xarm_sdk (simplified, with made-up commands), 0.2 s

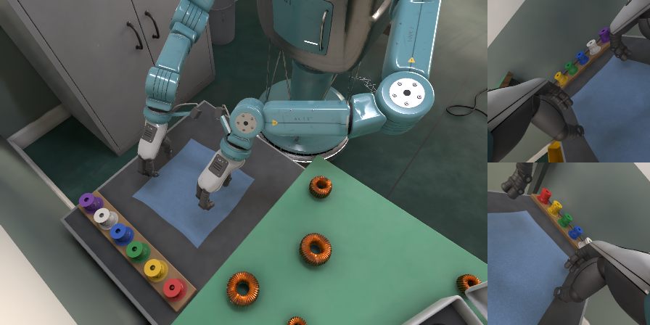R 705 -50 656, 0 0 -100, 99 17 0, 44, tips 15 18 125, 21 76 125, 4 76 125. L 679 137 693, -1 0 -100, -100 0 1, 46, tips 15 -16 124, 21 -77 125, 4 -77 125. Base. Camera 866 399 1358, -38 -34 -86, -65 76 -2
right.set_servo_cartesian([704.6, -49.8, 656.3, -179.8, 0.1, 99.7])
right.set_gripper_position(385)
right.move_thumb(15.1, 17.6, 124.6)
right.move_index(21.1, 76.4, 125.2)
right.move_middle(4.5, 75.9, 125.1)
left.set_servo_cartesian([679.1, 137.3, 693.3, 179.6, -0.1, -90.0])
left.set_gripper_position(406)
left.move_thumb(14.9, -16.3, 124.4)
left.move_index(21.0, -77.1, 125.5)
left.move_middle(4.2, -77.2, 125.0)
base.move(0.0, 0.0, 0.0)

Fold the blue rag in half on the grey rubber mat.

right.set_servo_cartesian([704.6, -50.5, 655.9, -179.8, 0.0, 99.7])
right.set_gripper_position(387)
right.move_thumb(15.2, 17.1, 124.9)
right.move_index(20.9, 75.8, 125.6)
right.move_middle(4.4, 76.0, 125.0)
left.set_servo_cartesian([684.5, 144.5, 665.3, 179.9, -0.2, -89.9])
left.move_thumb(15.0, -16.1, 124.4)
left.move_index(21.0, -77.5, 125.5)
left.move_middle(4.3, -77.0, 125.1)
base.move(0.1, 0.1, 0.0)
